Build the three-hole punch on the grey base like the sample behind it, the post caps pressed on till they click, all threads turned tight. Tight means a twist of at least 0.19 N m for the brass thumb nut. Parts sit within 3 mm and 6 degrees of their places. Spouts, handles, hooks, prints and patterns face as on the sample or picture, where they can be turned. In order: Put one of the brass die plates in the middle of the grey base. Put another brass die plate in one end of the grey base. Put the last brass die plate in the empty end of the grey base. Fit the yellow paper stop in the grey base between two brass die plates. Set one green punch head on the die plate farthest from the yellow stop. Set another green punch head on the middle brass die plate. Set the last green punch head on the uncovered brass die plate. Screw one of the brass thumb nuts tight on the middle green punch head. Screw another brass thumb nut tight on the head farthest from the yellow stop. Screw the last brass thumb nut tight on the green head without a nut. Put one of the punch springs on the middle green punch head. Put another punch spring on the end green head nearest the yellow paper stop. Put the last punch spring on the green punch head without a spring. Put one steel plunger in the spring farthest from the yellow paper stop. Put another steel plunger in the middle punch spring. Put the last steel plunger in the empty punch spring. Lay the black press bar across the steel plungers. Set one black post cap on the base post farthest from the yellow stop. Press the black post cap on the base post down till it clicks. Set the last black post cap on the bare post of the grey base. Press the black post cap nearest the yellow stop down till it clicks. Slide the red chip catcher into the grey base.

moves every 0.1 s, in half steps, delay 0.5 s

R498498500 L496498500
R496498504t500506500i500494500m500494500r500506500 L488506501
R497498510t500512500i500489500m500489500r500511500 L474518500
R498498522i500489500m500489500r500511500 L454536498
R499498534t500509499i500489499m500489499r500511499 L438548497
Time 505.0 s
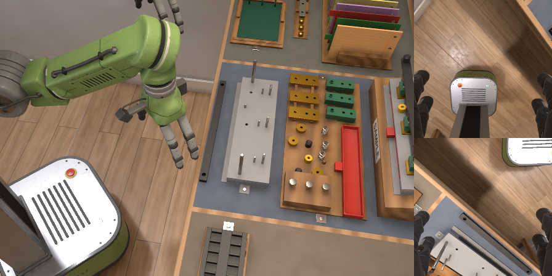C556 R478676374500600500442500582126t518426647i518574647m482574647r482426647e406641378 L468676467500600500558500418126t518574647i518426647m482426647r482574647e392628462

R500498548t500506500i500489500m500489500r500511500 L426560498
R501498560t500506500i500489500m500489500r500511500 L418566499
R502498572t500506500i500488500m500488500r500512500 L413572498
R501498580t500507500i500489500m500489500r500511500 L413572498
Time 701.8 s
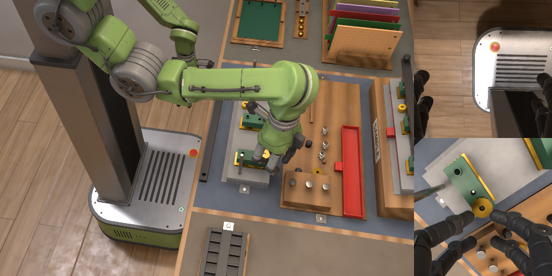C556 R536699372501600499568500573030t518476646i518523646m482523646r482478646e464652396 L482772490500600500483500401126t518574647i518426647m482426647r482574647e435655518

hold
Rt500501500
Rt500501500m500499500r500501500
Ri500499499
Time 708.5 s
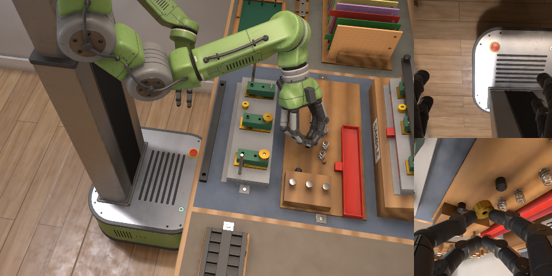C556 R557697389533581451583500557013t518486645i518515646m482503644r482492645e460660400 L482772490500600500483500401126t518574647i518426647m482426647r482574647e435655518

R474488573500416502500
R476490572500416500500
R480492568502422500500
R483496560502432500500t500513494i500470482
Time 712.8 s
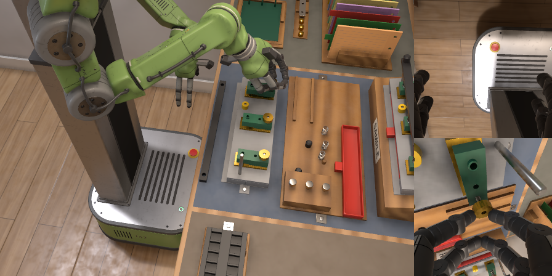C556 R544693427561579512520471594014t519485646i518514646m482503645r482492645e437662392 L482772490500600500483500401126t518574647i518426647m482426647r482574647e435656519

R500502500t500511496i500482492m500485492r500516493
Rt500513495i500479490m500482490r500519491
Rt500508497i500487495m500489495r500511495
Rt500501499i500498499m500498499r500502499
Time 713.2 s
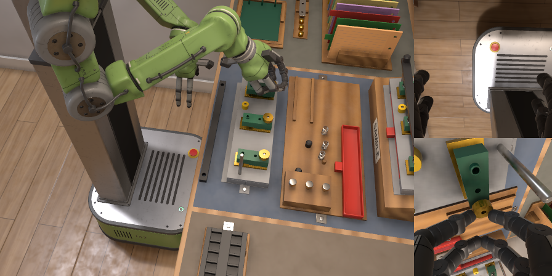C556 R544695427561579512520471594013t519485646i518514646m482503645r482492645e436663392 L482772490500600500483500401126t518574647i518426647m482426647r482574647e435656519

Rt500499500i500501500m500501500r500499500
Rt500498500i500502500m500502500r500498500
Rt500498500i500503500m500502500r500498500
Rt500497500i500504500m500502500r500497500
Rt500492500i500510500m500511500r500489500
Ri500511501m500517501r500489501
Rt500496501i500507501r500490501
Rt500500501i500501501m500510501
R500500500501502506500
R504502502498502522500t500501500m500502500r500498500
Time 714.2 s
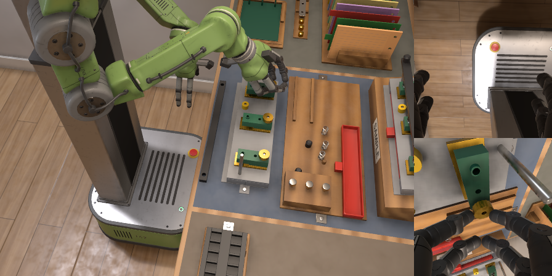C556 R544695427560579512520471594020t519481646i518517646m482506645r482489646e436663392 L482772490500600500483500401126t518574647i518426647m482426647r482574647e435656519

R508504503494498543500
R513508507487488559500
R513510509482472568500
R515512513476450568500
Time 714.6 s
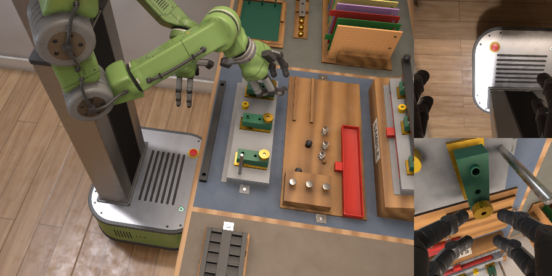C556 R544695427560579512520471594033t519476647i518525647m482522646r482478646e437663392 L482772490500600500483500401126t518574647i518426647m482426647r482574647e435656519

R511510515477438554500
R505504514486440529500
R497500510495442510500t500504500i500495500m500496500r500504500
R493498509498434502500t500505500r500505500
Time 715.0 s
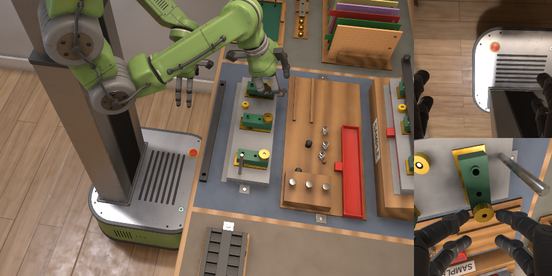C556 R544697427532594508522484596031t519477647i518524647m482523646r482476646e459662400 L482772490500600500483500401126t518574647i518426647m482426647r482574647e435656519

R493500509500434500500t500505500i500495500m500495500
R497500506502450498500t500505500i500495500m500495500r500505500
R498500500500484500500t500503499i500496499m500496499r500504499
R502500496500528500500t500514495i500481492m500482493r500518493
